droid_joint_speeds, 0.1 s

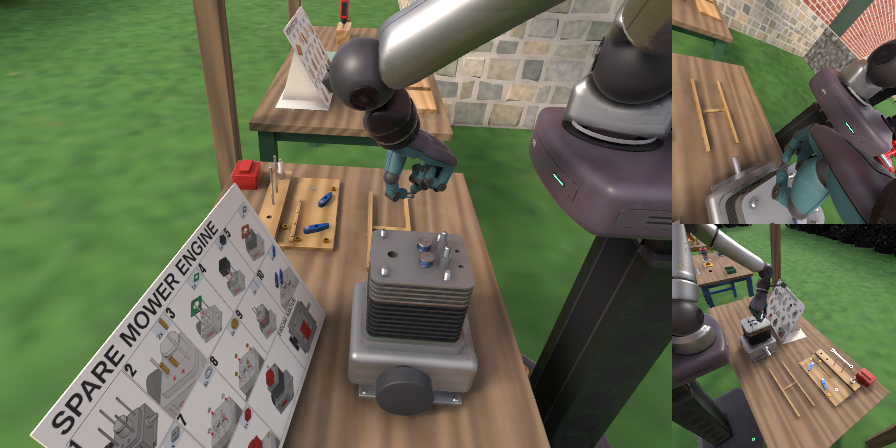R joints -65 50 -56 107 23 79 139, 363 86 268, 0 0 -100, -80 -59 0, 3, tips 18 33 107, 20 58 108, 7 45 63, -10 43 56, -22 42 51. Torso joints 785. Base. Camera 452 657 628, 3 -81 -59, -100 -6 3

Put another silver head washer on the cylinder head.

[-0.38, 0.02, 0.12, -0.12, 0.33, 0.23, 0.64, 1.00, 0.000, 0.000, 0.000, 0.000, 0.000, 0.000, 0.000, 0.000, 0.000, 0.000, 0.000, 0.000, 0.000, 0.000, 0.000, 0.000, 0.000, 0.000, 0.00]
